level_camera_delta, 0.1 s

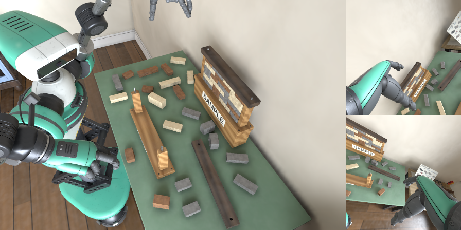R -206 533 271, 0 100 9, 100 -1 8, 96, tips 15 -12 123, 23 106 124, 6 106 125, -10 40 66, -21 39 60. L -10 369 708, 15 99 -1, -99 15 5, 96, tips 15 12 123, 23 -106 124, 6 -106 125, -10 -40 66, -21 -39 60. Base. Camera 1837, 0 78 63, 100 0 0

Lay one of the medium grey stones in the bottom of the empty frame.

R506525478506487498500t500500500i500500500m500500500r500500500l500500500 L500500500t500500500i500500500r500500500l500500500 B500500500
